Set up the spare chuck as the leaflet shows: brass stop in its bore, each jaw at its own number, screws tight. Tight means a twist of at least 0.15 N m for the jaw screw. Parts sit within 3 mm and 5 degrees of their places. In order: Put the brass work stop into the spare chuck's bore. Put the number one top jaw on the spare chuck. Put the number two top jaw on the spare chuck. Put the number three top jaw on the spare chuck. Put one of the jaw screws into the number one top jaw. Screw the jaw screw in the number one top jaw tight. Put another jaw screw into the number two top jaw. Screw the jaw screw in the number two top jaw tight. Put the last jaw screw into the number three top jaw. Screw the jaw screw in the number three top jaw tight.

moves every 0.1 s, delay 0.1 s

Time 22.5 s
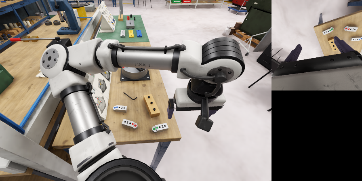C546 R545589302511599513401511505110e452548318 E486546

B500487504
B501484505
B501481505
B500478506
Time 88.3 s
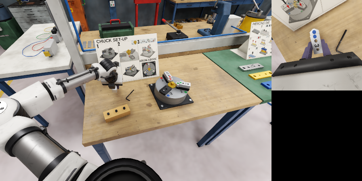C546 R474629382499592539600503494030e418565289 E486546

R557472491499519508500e521475524
R560476491499520507500e522481525
R562480491499520505500e523486526
R564483490500521503500e524490526
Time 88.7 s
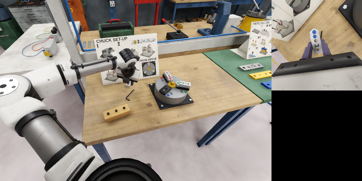C546 R498619378500593538593513466030e428556300 E486546

R565487489499521499500e523496525
R565490489498521496500e521504524
R564493489498521492500e519511522
R561496490498520490500e518516521
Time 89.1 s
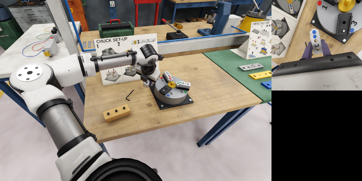C546 R526614373516593534579509439030e437556310 E486546

R552499491498515491500e516514518
R541502493498509494500
R527506495499504496500
R515507497500502498500
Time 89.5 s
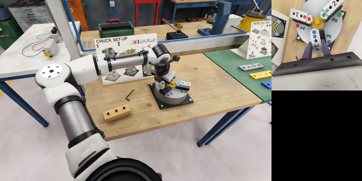C546 R544615369529592528569500427030e444561317 E486546

R505505499
hold
R500500500
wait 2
R500501500
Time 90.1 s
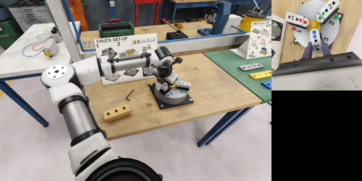C546 R545616369530591528568500427030e444562318 E486546

R499502499
R499503499
R500503499
R500504499
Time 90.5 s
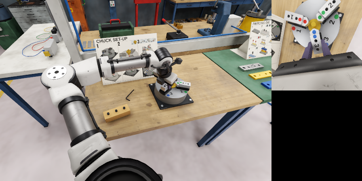C546 R545617369530591528568500427030e444563317 E486546

R500504499
R500504499
R500504500
R500504500
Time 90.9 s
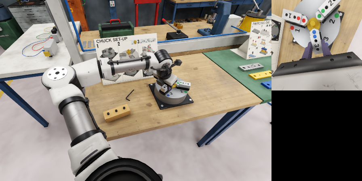C546 R545620369530591528568500427030e444564318 E486546

R500504500
R500504500
R500504500
R500504500
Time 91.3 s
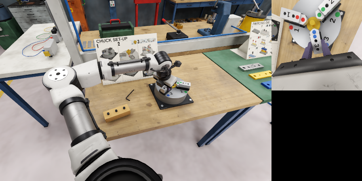C546 R545621369530591528568500427030e444565318 E486546

hold
hold
R500500500
hold
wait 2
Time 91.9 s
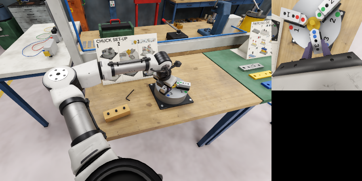C546 R545621369530591528568500427030e444565318 E486546

R500500500500500500514
hold
hold
hold
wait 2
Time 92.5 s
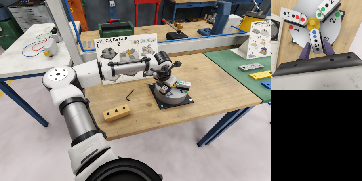C546 R545621369530591528568500427044e444565318 E486546

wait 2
R499497499
R496493496500499500500
R487487492499497500500
R477482488498493500482
R465484485496482501500e480480478
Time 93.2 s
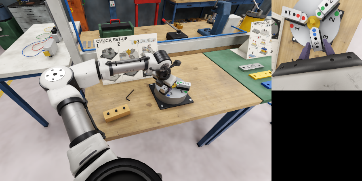C546 R541617366529591528571499429044e439562314 E486546

R456490483494470502500
R452496483495463502500
R453499483497461501500e482480473
R453501484499460498500e480484470
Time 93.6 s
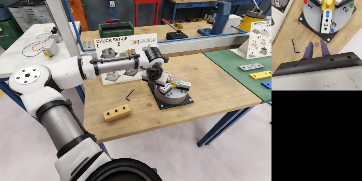C546 R523613359514594531594497466026e431553303 E486546

R453502483500460495500e479490467
R454503483499461493500e476496464
R454504483499461491500e476500462
R454505482498460490500e477504461
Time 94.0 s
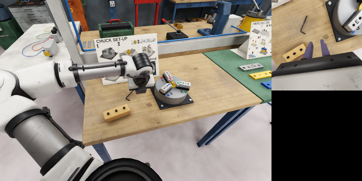C546 R503614352502594534597489523026e421551287 E486546

R454507481496460490500e478505460
R455509481491461490500e482507464
R457511480487462490500e487507470
R460513480485464492500e491504476
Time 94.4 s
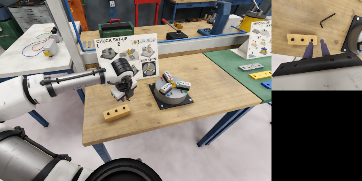C546 R484617344499597526565481574026e413554272 E486546

R463514481484467494500e494501482
R468516484486475496500e496503487
R473518487489484498500
R483517492493492500500
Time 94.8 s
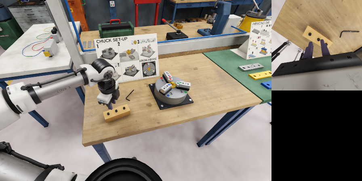C546 R468625336500600503525497597026e411556265 E486546

R492513496497496500500
R498507498
R499502499
hold
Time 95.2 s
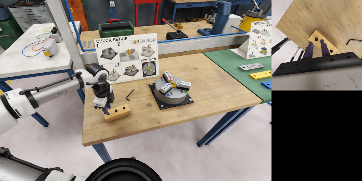C546 R466628335500600500521500598026e410557265 E486546

R500500501
hold
hold
hold
R499505500
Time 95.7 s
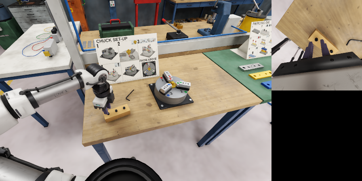C546 R466628336500600500521500598026e410557265 E486546

R499510500
R499514500
R500516500
R500513500
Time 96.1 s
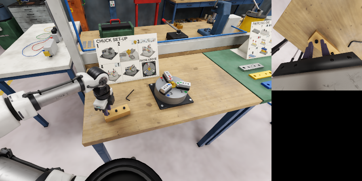C546 R465634336500600500521500598026e410560265 E486546

R500508500
hold
hold
R500500500
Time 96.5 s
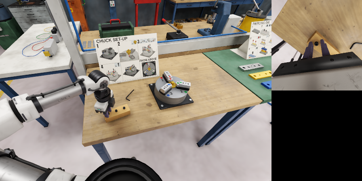C546 R465636336500600500521500598026e410562266 E486546

hold
R500500500500500500474
hold
hold
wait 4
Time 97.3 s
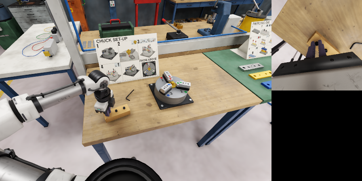C546 R465636336500600500521500598012e410562266 E486546

R500497500e501494500
R500492500
R500485500
R501479501
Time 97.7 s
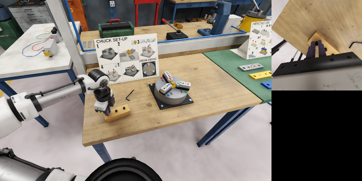C546 R465633336500600500521500598012e410559265 E486546

R508470506501499501500
R517463512504498501500
R531465523509496501500e512478520
R542471532515493501500
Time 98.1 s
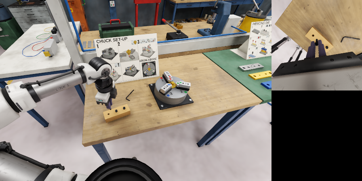C546 R472619341499600506518494598012e413552270 E486546

R549477538518492500500e514497536
R551481539519491498500e514508540
R552485539516491495500e518504541
R553486538512491493500e524498542
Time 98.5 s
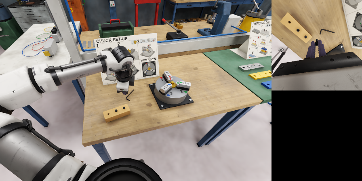C546 R496609359500595532503468595012e421551286 E486546

R554489536507492492500e529498544
R554491536503492492500e534499545
R554493536499492492500e540500546
R554494534495491493500e545502545
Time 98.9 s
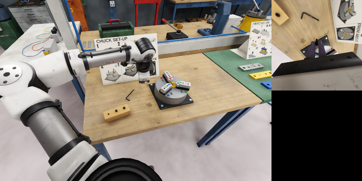C546 R517606372505594535490466593012e435550306 E486546

R553496532489491496500e554504546
R552499531483491499500e565506546
R550501529481492501500e573508542
R547502527482493502500e576509534
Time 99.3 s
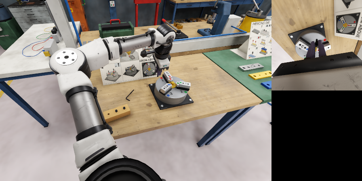C546 R539605385505599514476487596012e462553325 E486546

R539503522487495502500
R531505518492497502500e554505514
R520508513496498502500e535503506
R511507508
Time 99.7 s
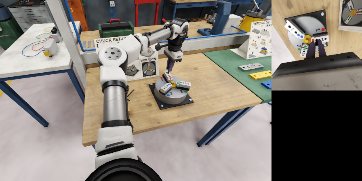C546 R553607393501600500471501596012e486555332 E486546

R504505504
hold
hold
hold
hold
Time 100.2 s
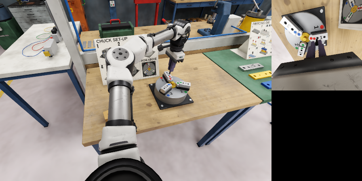C546 R554608394501600500471500596012e487556332 E486546

R499501500
R499503501
R500504502
R500504502
R500504501
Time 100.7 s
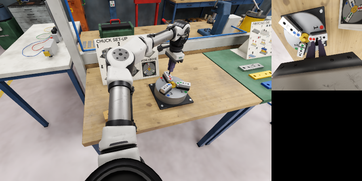C546 R554609394501600500471500596012e488557333 E486546

R500505501
R500506500
R500506500
R500505500
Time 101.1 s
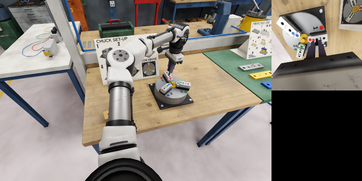C546 R554612395501600500471501596012e487558333 E486546

R500505500
R500505500
R500505500
R499505500
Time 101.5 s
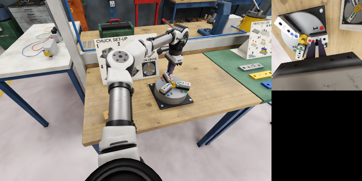C546 R554614395501600500471500596012e487559333 E486546

R499505500
R500505500
R500505500
R500505500
